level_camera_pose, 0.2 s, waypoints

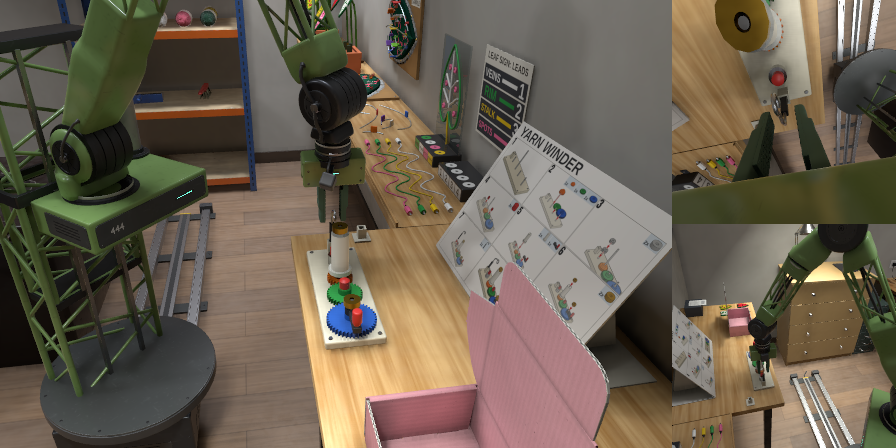R -6 484 895, -1 100 8, -99 1 -16, 28. Base. Camera 580, 0 48 88, 100 0 0
R499621474499600508401501484028 B500500500

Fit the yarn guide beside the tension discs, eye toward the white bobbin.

R499613474499600508401500484068
